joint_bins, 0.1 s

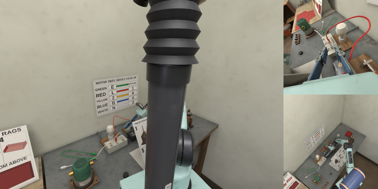R joints 39 62 20 80 30 72 -132, 539 -34 126, -3 81 -59, 100 0 -5, 29. Torso joints 408. Base. Camera -214 242 671, 84 -43 -34, -45 -89 2

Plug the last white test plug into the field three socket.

127 124 126 128 131 133 143 54 128 128 128 128
